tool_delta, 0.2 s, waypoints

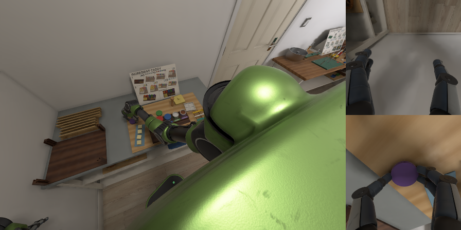R -348 843 526, 0 100 0, 97 0 -24, 50, tips 0 -32 144, 12 35 146, -12 35 146. L -638 787 -179, -14 99 2, 25 6 -97, 126, tips 0 75 145, 12 -74 147, -12 -74 147. Base. Head -45 55. Camera 871, 0 82 57, 100 0 0

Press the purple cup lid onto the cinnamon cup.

R499500493500500500485t500530489i500473493m500474493 L500500500 B500500500
